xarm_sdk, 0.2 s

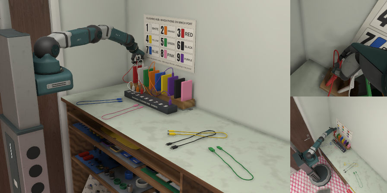R 814 356 175, 5 34 -94, 100 0 5, 2, tips 20 35 107, 19 58 107, 6 46 63. Base. Camera -550 -1573 732, 56 76 -32, 80 -60 -1
arm.set_servo_cartesian([813.8, 355.7, 175.5, 176.8, -19.8, 91.4])
arm.set_gripper_position(17)
arm.move_thumb(19.8, 34.6, 106.7)
arm.move_index(18.5, 57.6, 107.4)
arm.move_middle(6.4, 45.5, 63.0)
base.move(0.0, 0.0, 0.0)

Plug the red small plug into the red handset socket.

arm.set_servo_cartesian([814.0, 349.5, 173.3, 177.0, -19.6, 91.3])
arm.set_gripper_position(2)
arm.move_thumb(20.1, 48.4, 99.1)
arm.move_index(20.6, 46.3, 100.4)
arm.move_middle(6.4, 45.5, 62.9)
